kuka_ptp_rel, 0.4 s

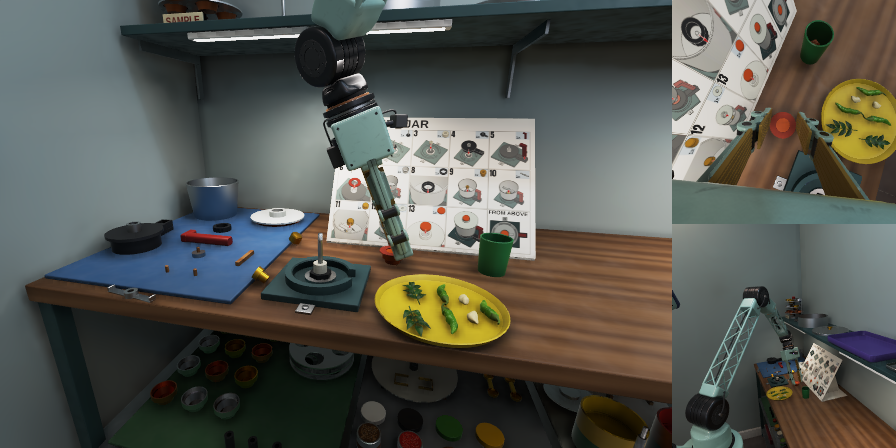R joints 22 40 99 -23 55 137, 667 -369 46, -30 -23 -93, -60 80 0, 49. Torso joints 32. Camera 416 180 266, 55 -78 -30, -81 -58 1

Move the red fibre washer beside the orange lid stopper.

PTP_REL {A1 -0.02, A2 0.03, A3 -0.06, A4 -0.05, A5 0.10, A6 0.06}
GRIP(62.5)
